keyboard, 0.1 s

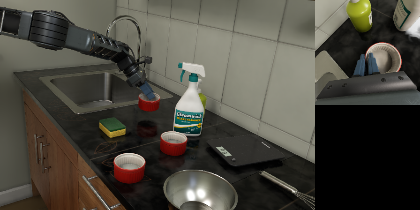R 8 441 1213, 64 77 -2, -7 4 -100, 12. Camera 1370, 3 37 93, 100 -8 0

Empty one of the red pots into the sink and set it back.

> d2 f9 s1 x11
